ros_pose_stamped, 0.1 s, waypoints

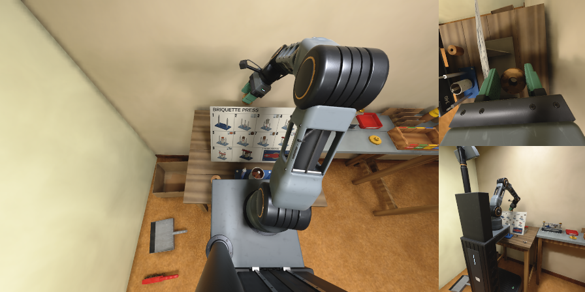R 515 47 1106, 0 54 -84, 100 0 0, 46. Base. Head 0 62. Camera 4 167 1593, 47 0 -88, 0 -100 0
pose: {position: {x: 0.5152, y: 0.0467, z: 1.1057}, orientation: {x: -0.677, y: -0.680, z: -0.198, w: 0.199}}
gripper: {position: 0.0461}
base: {forward: 0.0000, left: 0.0000, turn_left: 0.000}
head: {pan: 0.000, tilt: 1.080}

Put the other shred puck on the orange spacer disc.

pose: {position: {x: 0.4816, y: 0.0389, z: 1.1669}, orientation: {x: -0.700, y: -0.655, z: -0.207, w: 0.193}}
gripper: {position: 0.0363}
base: {forward: 0.0006, left: 0.0000, turn_left: 0.000}
head: {pan: -0.001, tilt: 1.078}
